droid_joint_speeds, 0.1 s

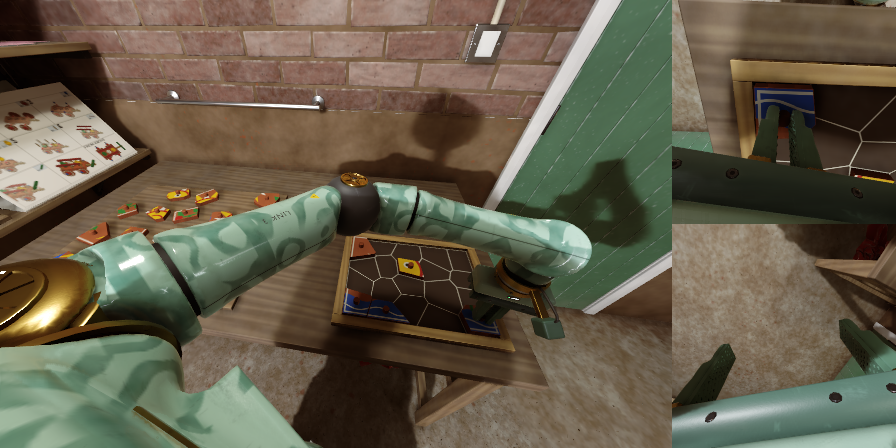R joints 103 79 -75 122 -128 130 -157, 402 -364 1000, 1 1 -100, 42 91 1, 110. L joints 94 -3 -94 66 116 -101 118, 527 -61 841, 0 0 -100, -29 96 0, 12. Torso joints 247. Base. Head 37 42. Camera 173 50 1288, 59 45 -67, 60 -80 0

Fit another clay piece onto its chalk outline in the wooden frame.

[0.00, 0.00, 0.00, 0.00, 0.00, 0.00, 0.00, 0.00, -0.02, 0.02, -0.01, 0.05, -0.03, 0.02, 0.02, 1.00, 0.000, 0.000, 0.000, 0.00, 0.00, 0.00]
